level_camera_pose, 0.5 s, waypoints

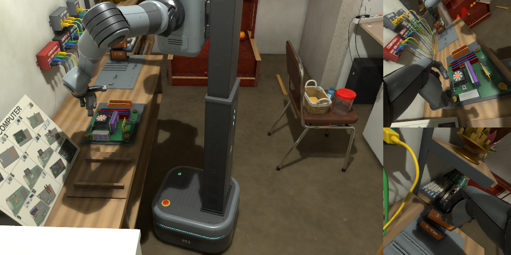R -452 725 1885, -18 98 6, -14 -8 99, 3, tips 16 38 123, 24 58 125, 6 57 124, -13 42 57. L -401 718 1073, 0 100 0, 21 0 -98, 16, tips 17 -24 108, 26 -69 109, 6 -44 75, -13 -40 66. Base. Camera 872, 0 60 80, 100 0 0
R387681721482598506486492599003t500500500i500500500m500500500r500500500 L400679518500600500521500402016t500500500i500500500m500500500r500500500 B500500500

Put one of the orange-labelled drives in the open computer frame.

R392679695482598494434492575000t505530486i499483493m500486492r500499500
